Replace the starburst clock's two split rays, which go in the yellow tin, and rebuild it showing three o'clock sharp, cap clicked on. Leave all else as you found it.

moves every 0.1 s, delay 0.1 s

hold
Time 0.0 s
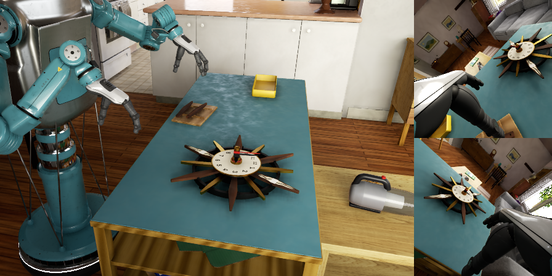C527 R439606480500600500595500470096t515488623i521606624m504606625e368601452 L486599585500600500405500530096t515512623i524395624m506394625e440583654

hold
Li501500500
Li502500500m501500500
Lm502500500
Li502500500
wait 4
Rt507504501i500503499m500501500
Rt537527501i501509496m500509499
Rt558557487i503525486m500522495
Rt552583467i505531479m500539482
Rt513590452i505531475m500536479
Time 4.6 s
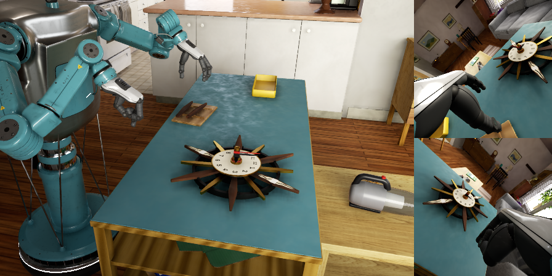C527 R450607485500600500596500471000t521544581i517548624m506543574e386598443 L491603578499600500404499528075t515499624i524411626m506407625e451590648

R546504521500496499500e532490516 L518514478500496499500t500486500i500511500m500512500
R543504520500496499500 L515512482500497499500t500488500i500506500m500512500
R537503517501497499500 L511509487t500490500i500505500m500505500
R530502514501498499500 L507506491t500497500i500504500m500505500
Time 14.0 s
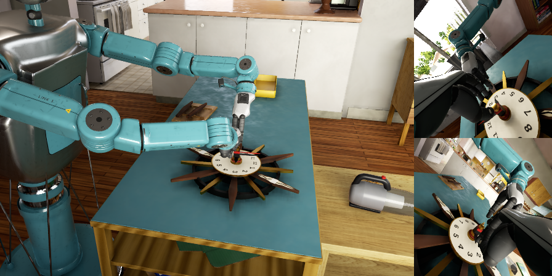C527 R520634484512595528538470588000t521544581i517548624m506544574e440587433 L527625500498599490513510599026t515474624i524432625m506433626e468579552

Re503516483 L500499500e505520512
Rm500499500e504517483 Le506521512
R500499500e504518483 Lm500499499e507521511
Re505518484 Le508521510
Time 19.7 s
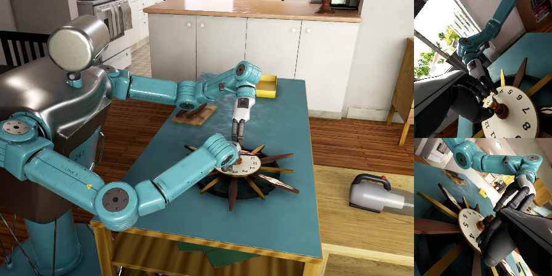C527 R521646484513595529536469588000t521544580i517547624m506544574e451624410 L527629500499599490514510598026t515474624i524432625m506432626e485617565

R500506501 L501512501
R500507501 L501512501
R500509501499500501500 L501509500t500499500i500501500m500502500
L501506500t500495500i500505500m500505500
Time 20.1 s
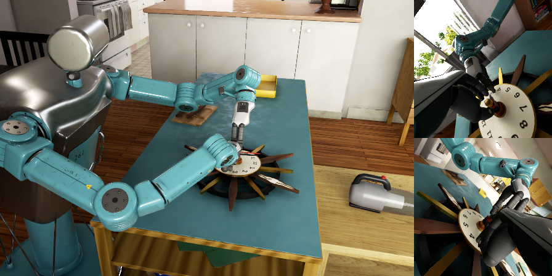C527 R521646484513595529536468588000t521544580i517547624m506544574e451625410 L527633500499599490514510598026t515474624i524432625m506432626e484619565

Ri499503501 L501505500m500505500
R500509500 Lt500495500i500505500m500506500
Lt500496500i500505500m500506500
Lt500496500i500505500m500506500
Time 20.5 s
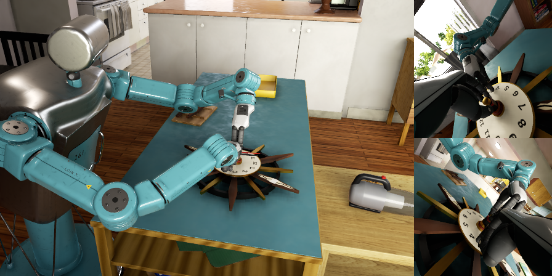C527 R521646484513595529536468588000t521544580i517548624m506544574e451625410 L527635500499599490514510598017t515469624i524437625m506437626e484620566

Ri499503501 Lt500496500i500503500m500500499
Lt500498500m500503499
L501502501t500493498i499504499m500504498
Lt501492497i499506498m500507498
Lt501491497i499507498
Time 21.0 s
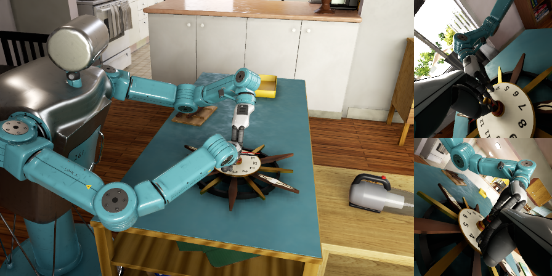C527 R521646484513595529536468588000t521544580i517548625m506544574e451625410 L527635500499599489514511598010t515466624i524440626m506440626e484620566

Lt501491497m500507498
Lt501490497
Lt501488497i498507498m499508497
Lt501487496
Li498508497m499509496
Lt502485495i499509497
hold
R500510501 Lt503483494i498510497m500510496
R500511501 L501501501
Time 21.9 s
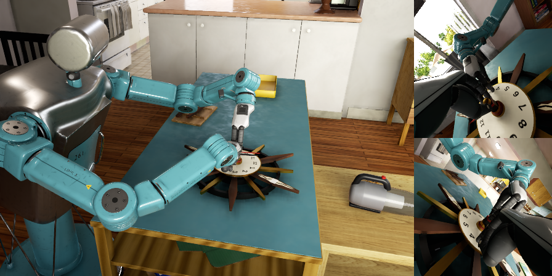C527 R521646484513595529536468588000t521544580i517548625m506544574e451625410 L527635500499599489514511598009t514465624i524441626m506441626e484620566

R500513501 Lt504481493i498510496m499511495
R500514501 L500500501
Lt504480492i498512495m499513494
L501499501t505479492
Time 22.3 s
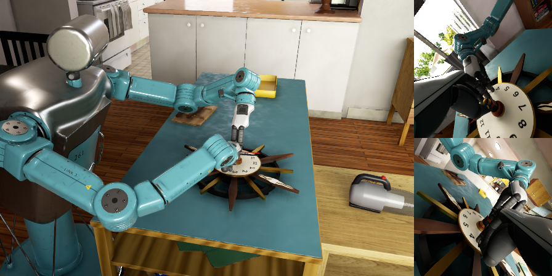C527 R521646484513595529536468587000t521544580i517547624m506544574e451625410 L527635500499599489514511598008t514465624i524441625m506441626e484620566

L501498501t505478492
Ri499504501 L501497501t505477491i497513495m499514493
L501496501
L501495500t506476490i496514495m499515493
Ri499505502 L501494500t506475489i496515494m500516492
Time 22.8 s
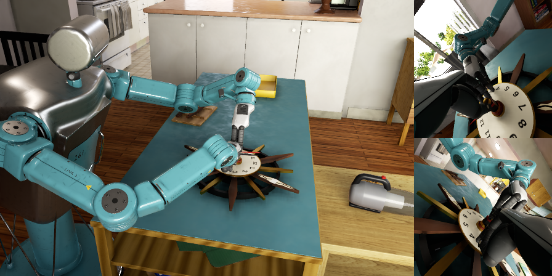C527 R521646484513595529536468587000t521544580i517547624m506544574e451625410 L527635500499599490514510598008t514464624i525441625m505441626e484620566

Lt506474489
L501493501t506473488i497516493m500516491
Ri499504501 L501492501t506472487i497517493m499517491
Ri499505501 L501493501
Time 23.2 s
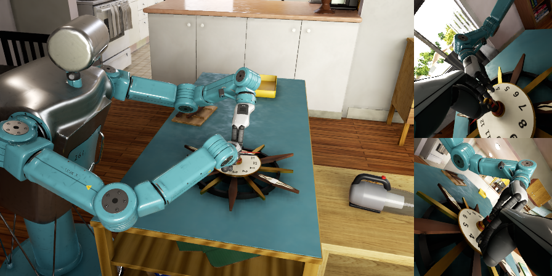C527 R521646485513595530536468587000t521544580i517548624m506544574e451625410 L527634500498599490514510598007t514464624i524441626m507442626e484620565

Ri499505502 L501499500t505479491i497517493m499501500
Ri499507502 L501499499t504481492i496519492m499496503
Ri498508503 L501498500m500495503
Ri499507502 L501498500
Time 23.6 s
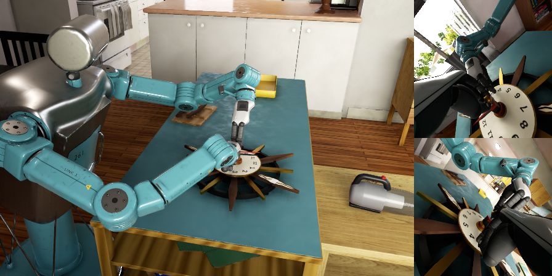C527 R521646484513595529536468587000t521544580i517548624m506544574e451625410 L527632500499599490514510598000t515461623i525438626m506452621e484618565

Ri499506502 L501498500
Ri499503501 L501497500
L501496500
L501495500
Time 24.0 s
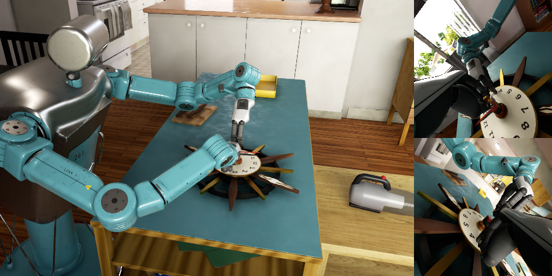C527 R521646484513595529536468587000t521544580i517548625m506544574e451625410 L527630500499599490514510598000t514460623i525438626m506452621e484618565

L501495500t506482493i496521492m500496503
L502496500
hold
Lt507482493i494521491
